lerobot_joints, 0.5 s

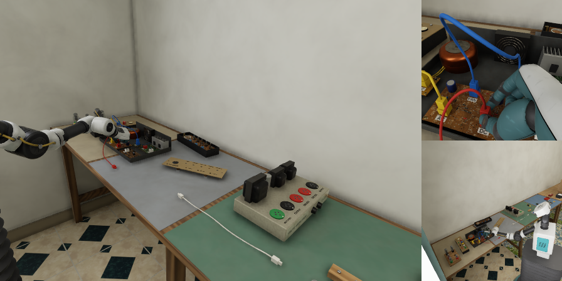R joints 46 -10 49 -3 -38 42, 739 -87 52, 33 50 -80, 89 -44 9, 0, tips 17 36 124, 16 56 125, 7 45 64, -10 43 57, -22 42 51. Torso joints 322. Base. Camera -202 -930 522, 89 30 -35, 34 -94 5
{"j1.pos": 46.0, "j2.pos": -9.8, "j3.pos": 48.9, "j4.pos": -2.9, "j5.pos": -38.3, "j6.pos": 41.5, "grip.pos": 0, "thumb_x.pos": 16.7, "thumb_y.pos": 35.6, "thumb_z.pos": 123.6, "index_x.pos": 16.2, "index_y.pos": 55.6, "index_z.pos": 124.7, "middle_x.pos": 6.9, "middle_y.pos": 45.0, "middle_z.pos": 63.7, "ring_x.pos": -9.9, "ring_y.pos": 42.9, "ring_z.pos": 56.8, "little_x.pos": -22.1, "little_y.pos": 41.9, "little_z.pos": 51.4, "t1.pos": 322.4, "forward.pos": 0.0, "left.pos": 0.0, "turn_left.pos": 0.0}

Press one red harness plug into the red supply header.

{"j1.pos": 44.6, "j2.pos": -9.3, "j3.pos": 48.3, "j4.pos": -0.3, "j5.pos": -34.1, "j6.pos": 39.6, "grip.pos": 0, "thumb_x.pos": 19.8, "thumb_y.pos": 72.9, "thumb_z.pos": 103.7, "index_x.pos": 24.4, "index_y.pos": 20.0, "index_z.pos": 102.0, "middle_x.pos": 6.9, "middle_y.pos": 45.0, "middle_z.pos": 62.6, "ring_x.pos": -9.9, "ring_y.pos": 42.9, "ring_z.pos": 55.7, "little_x.pos": -21.0, "little_y.pos": 41.1, "little_z.pos": 51.2, "t1.pos": 322.2, "forward.pos": 0.0, "left.pos": 0.0, "turn_left.pos": 0.0}
